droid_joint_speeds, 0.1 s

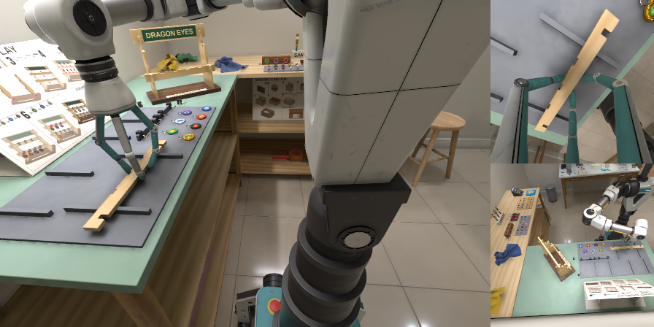R joints 92 49 -95 118 -93 85 69, 408 -132 846, -3 0 -100, -100 0 3, 35, tips 0 -26 200, 22 13 199, -18 12 200. Torso joints 300. Base. Camera 118 256 1143, 10 -81 -58, -99 -9 -5

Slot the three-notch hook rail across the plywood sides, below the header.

[0.00, 0.00, 0.00, 0.00, 0.00, 0.00, 0.00, 0.91, 0.000, 0.023, -0.002, -0.024, -0.012, -0.010, 0.032, -0.020, 0.000, 0.000, 0.000, 0.000, 0.00]
